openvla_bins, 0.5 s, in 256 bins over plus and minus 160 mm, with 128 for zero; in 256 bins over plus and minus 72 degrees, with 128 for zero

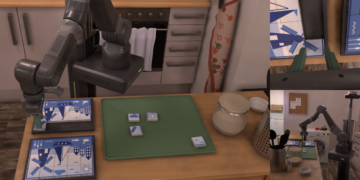R -352 114 1119, -6 77 63, 12 64 -76, 37. Base. Camera 825, 6 -80 -60

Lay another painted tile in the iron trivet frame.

128 135 134 125 128 127 28 128 128 128
